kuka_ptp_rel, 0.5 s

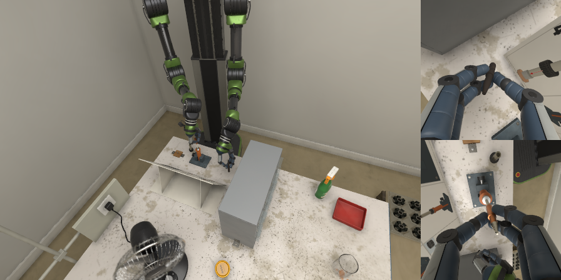R joints -33 20 78 -23 -77 -132, 542 45 985, -16 4 -99, -95 25 17, 0, tips 0 -10 145, 12 10 147, -12 2 144. L joints 3 7 73 38 -38 95, 624 237 884, 40 21 -89, 62 -78 9, 0, tips 0 9 146, 12 -11 147, -12 -3 144. Torso joints 804. Base. Camera 1327 387 1915, -64 -21 -74, -20 97 -10

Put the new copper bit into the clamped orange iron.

R: PTP_REL {A1 0.09, A2 0.01, A3 -2.08, A4 -0.16, A5 1.94, A6 0.74}
L: PTP_REL {A1 -0.01, A2 0.03, A3 -0.05, A4 -0.01, A5 0.01, A6 0.01}
